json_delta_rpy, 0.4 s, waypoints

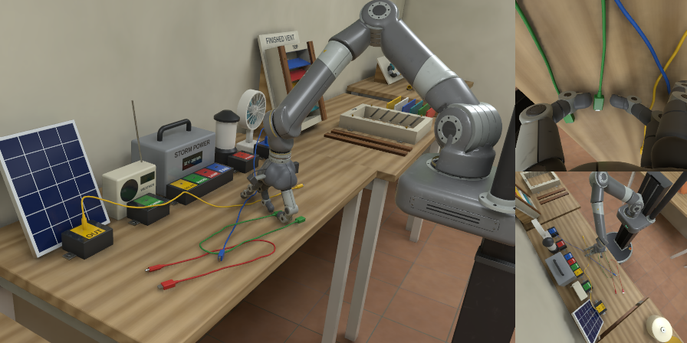R 492 107 5, 2 -9 -100, 91 -41 6, 28, tips 0 -27 158, 30 122 159, 0 24 160, -30 125 157. Base. Camera -93 1257 646, 46 -81 -37, -85 -52 9

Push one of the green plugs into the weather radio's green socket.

{"arm": {"position": {"x": 0.1, "y": -0.4, "z": -4.8}, "rotation": {"roll": 0.3, "pitch": 0.0, "yaw": 0.0}, "grip": 0.12, "thumb": {"thumb_x": 0.0, "thumb_y": 3.8, "thumb_z": -0.1}, "index": {"index_x": 0.0, "index_y": 2.6, "index_z": -2.4}, "middle": {"middle_x": 0.0, "middle_y": -4.5, "middle_z": 0.0}, "ring": {"ring_x": 0.0, "ring_y": 0.0, "ring_z": 0.1}}, "base": {"forward": 0.1, "left": 0.0, "turn_left": 0.0}}
